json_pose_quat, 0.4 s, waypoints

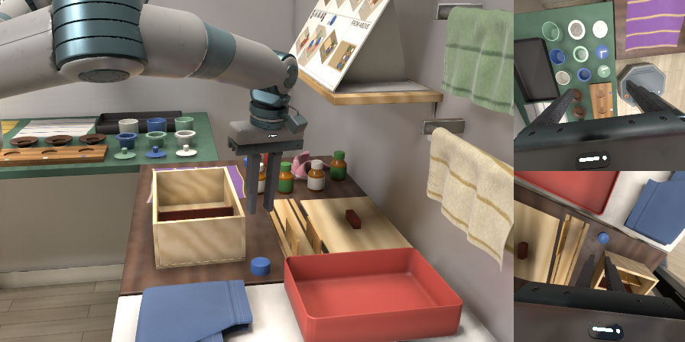R 654 -241 125, -6 10 -99, -97 -22 4, 24. L 371 481 272, 0 0 -100, 0 -100 0, 128. Base. Camera 476 -1122 532, 18 92 -35, 98 -19 0
{"right": {"position": [0.654, -0.241, 0.125], "rotation": [0.020, -0.780, 0.623, 0.055], "gripper": 0.024}, "left": {"position": [0.371, 0.481, 0.272], "rotation": [0.001, 1.000, 0.001, -0.001], "gripper": 0.128}, "base": [0.000, 0.000, 0.000]}

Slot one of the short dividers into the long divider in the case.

{"right": {"position": [0.713, -0.256, 0.097], "rotation": [-0.002, -0.698, 0.716, 0.001]}, "left": {"rotation": [0.000, 1.000, 0.001, -0.001]}, "base": [0.000, 0.000, 0.001]}
